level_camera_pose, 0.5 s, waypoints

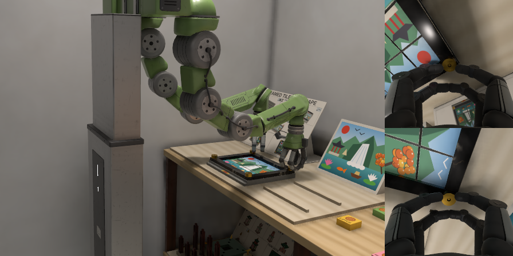R 404 535 1643, 0 100 0, 71 0 71, 19, tips 18 -17 131, 18 18 130, -18 5 130, -18 -5 129. L 302 531 1873, 0 100 0, 12 0 99, 19, tips 19 18 131, 18 -17 131, -18 -5 126, -18 6 126. Base. Camera 581, 1 22 97, 100 -3 0
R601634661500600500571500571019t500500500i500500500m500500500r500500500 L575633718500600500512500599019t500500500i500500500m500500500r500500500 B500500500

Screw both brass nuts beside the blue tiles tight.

R601634660500600500571500571004t500511494i499486492m500488493r500511493 L572634716500600500579500562004t500483488i500526483m500513491r500486491 B500500501
